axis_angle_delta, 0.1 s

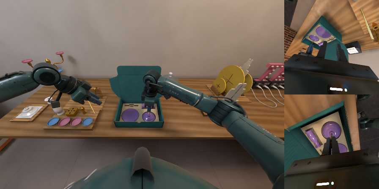R 473 -41 96, 0 0 -100, -99 15 0, 5. L 447 220 195, 30 -41 -86, 82 57 1, 30. Base. Head 0 41. Camera 113 0 525, 75 0 -66, 0 -100 0

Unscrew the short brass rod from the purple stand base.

right position: 0.0 0.0 -0.6; rotation: -0.04 -0.70 0.71 0.1; gripper: 0.0
left position: 0.0 0.0 0.0; rotation: -0.86 -0.06 -0.50 0.1
base: 0.0 0.0 0.0
